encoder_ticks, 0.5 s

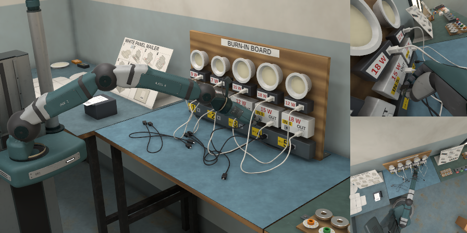R joints -51 56 55 15 85, 568 674 114, -7 86 -51, 95 -10 -30, 3, tips 13 34 124, 16 59 126, 7 45 62. Torso joints 473. Base. Camera 1528 -674 802, -67 64 -38, 71 70 -5
1472,2688,2668,2224,3019,3,13,34,124,16,59,126,7,45,62,473,0,0,2048

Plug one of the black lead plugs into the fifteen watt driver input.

1466,2691,2666,2224,3021,0,18,66,110,23,26,109,7,45,62,473,0,0,2048
